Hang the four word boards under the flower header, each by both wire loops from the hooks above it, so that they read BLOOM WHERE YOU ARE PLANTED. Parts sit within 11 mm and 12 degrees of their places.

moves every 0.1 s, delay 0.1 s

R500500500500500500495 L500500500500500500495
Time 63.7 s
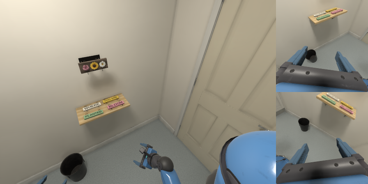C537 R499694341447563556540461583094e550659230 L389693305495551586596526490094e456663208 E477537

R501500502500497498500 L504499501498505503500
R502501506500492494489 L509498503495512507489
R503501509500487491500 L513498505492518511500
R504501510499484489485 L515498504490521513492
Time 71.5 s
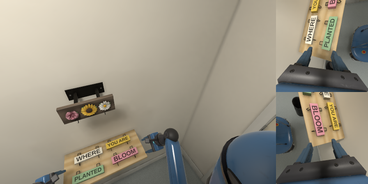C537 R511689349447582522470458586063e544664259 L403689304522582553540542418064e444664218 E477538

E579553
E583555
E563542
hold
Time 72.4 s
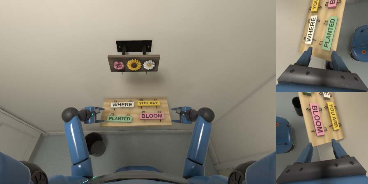C552 R557683336459582541505458591063e553658241 L441683337541582540505542409064e444658242 E500553

R499500500
R494502502497499501500
R488504504493498502500
R481506508490498504500
R476508510487497505500
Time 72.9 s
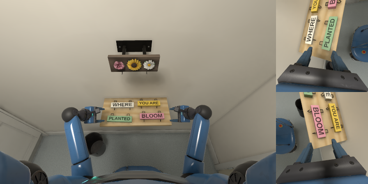C552 R553685338457583534505464593063e553658244 L441683337541582540505542409064e444658242 E500553

R473509510486497505500
R472509510486497505500
R473508510486496505500
R475507510486496505500
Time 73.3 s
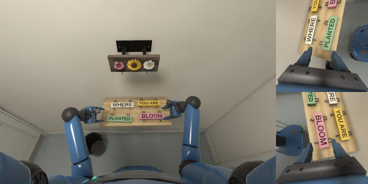C552 R541689342449585514502485599063e556657256 L441683337541582540505542409064e444658242 E500553

R480505508489498504500
R486504505493499503500
R493502502497499501500
hold
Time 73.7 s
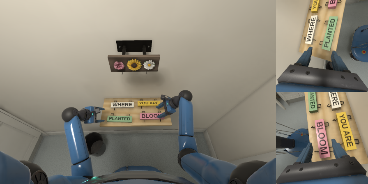C552 R533691345444583499499500600063e556654267 L441684337541582540505542409064e444658241 E500553

hold
hold
hold
R496507500
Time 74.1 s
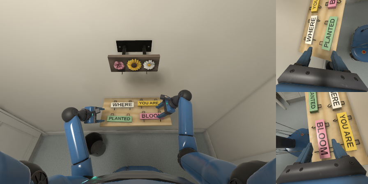C552 R533691345444583499499500600063e556654267 L441683337541582540505542409064e444658242 E500553

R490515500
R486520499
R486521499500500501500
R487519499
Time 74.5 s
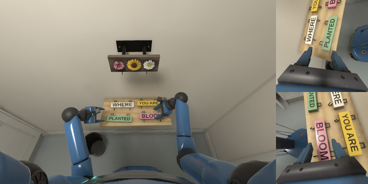C552 R529698345444583499498500600063e555654266 L441683337541582540505542409064e444658242 E500553

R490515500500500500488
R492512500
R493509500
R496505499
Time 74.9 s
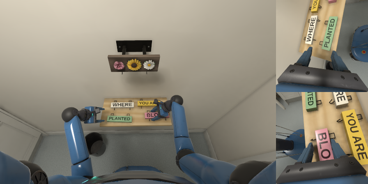C552 R524705345444583499498500600051e553654266 L441683337541582540505542409064e444658242 E500553

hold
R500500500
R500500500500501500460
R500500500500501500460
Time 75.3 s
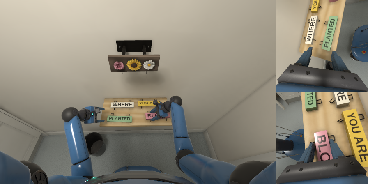C552 R524706345444583499498500600046e553654266 L441683337541582540505542409064e444658242 E500553

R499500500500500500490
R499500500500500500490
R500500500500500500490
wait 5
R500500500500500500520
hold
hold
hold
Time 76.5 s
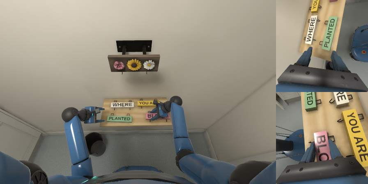C552 R524706345444583499499500600044e553655266 L441683337541582540505542409064e444658242 E500553

hold
hold
R502495500
R507488500
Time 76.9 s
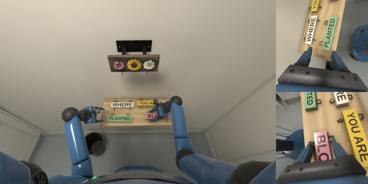C552 R524706345444583499499500600064e553655266 L441683337541582540505542409064e444658242 E500553

R514480500
R519473500
R518473500
R514479500
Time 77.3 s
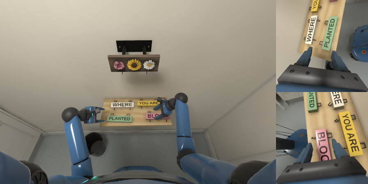C552 R530696345444583500499500600064e555654266 L441683337541582540505542409064e444658242 E500553

R509487500
R504494500
hold
hold
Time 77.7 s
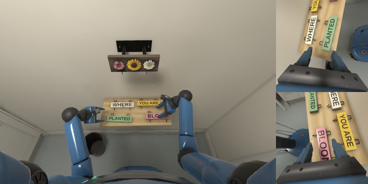C552 R534691345444583499499500600064e556654267 L441683337541582540505542409064e444658242 E500553

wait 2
R511500500
R521500500
R525500500
R522501500500500499500
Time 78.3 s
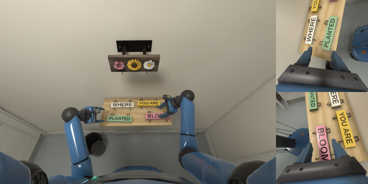C552 R538691345444583499499500600064e557654268 L441683337541582540505542409064e445658242 E500553

R513500500
R504500500
hold
hold
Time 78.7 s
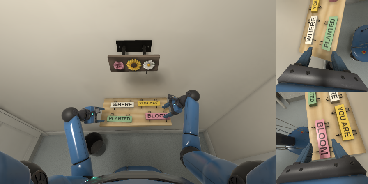C552 R544691345444583499499500600064e559653269 L440683337541582540505542409064e444658242 E500553

hold
hold
R495507499
R490514499
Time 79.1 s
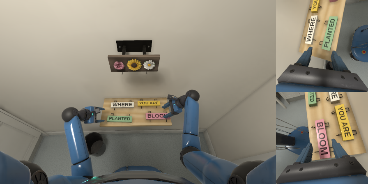C552 R544692345445583499499500600064e559653269 L441683337541582540505542409064e444658242 E500553

R486519500
R485521500
R487519500
R490516500501500500488
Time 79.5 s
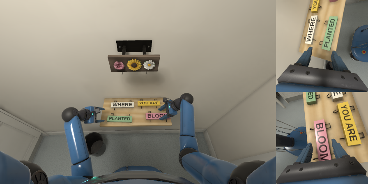C552 R538700345445583499499500600064e557654267 L441683337541582540505542409064e444658242 E500553

R492512499
R493510499
hold
R499501500
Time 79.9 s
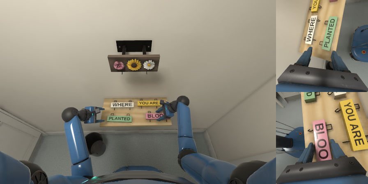C552 R534706345445583499499500600052e556654266 L441683337541582540505542409064e444658242 E500553

hold
R500500500500500500460
R500500500500500500460
R500500500500500500490
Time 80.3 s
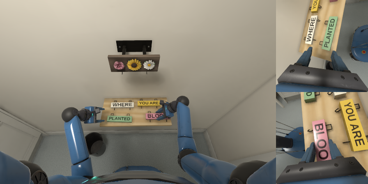C552 R534706345445583500499500600044e556654266 L441683337541582540505542409064e444658242 E500553

R500500500500500500490
R500500500500500500490
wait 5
R503489500 L505502508497501499500
R506478499501500500500 L510504517494501497500
R504470498506500501500 L515507527490502495500
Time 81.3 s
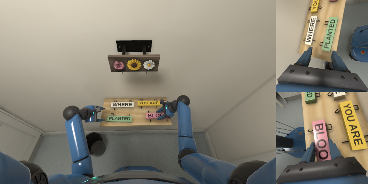C552 R535702345445583500499499600044e556654266 L442684339542583537505539408064e444658244 E500553

R501467497511500501500 L518509534487502494500
R497469495515500500500 L520509537486503493500
R494474494518500500500 L521508537486503493500
R492476493518499501500 L521508536486502493500
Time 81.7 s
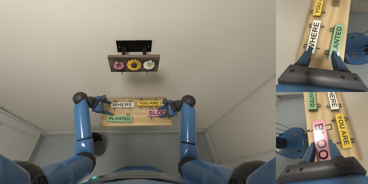C552 R535689343445582515499481598044e555656258 L450688354552584519504520402064e439655263 E500553

R492477493518499501500 L520507534487502493500
R491477494518500501500 L516505528490502495500
R490476495518500501500 L511503519493501497500
R489474495519500501500 L505502509
